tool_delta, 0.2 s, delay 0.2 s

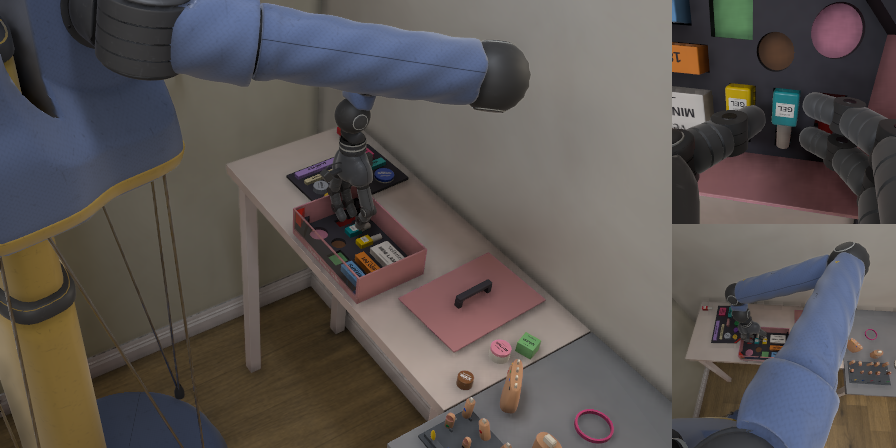R 94 1263 1490, 6 99 -9, -56 11 82, 28, tips 0 -27 177, 15 24 178, -15 24 178. Camera 1325, 3 65 76, 100 -4 0

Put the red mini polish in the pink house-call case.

R500499481500500500501i500501500m500500500
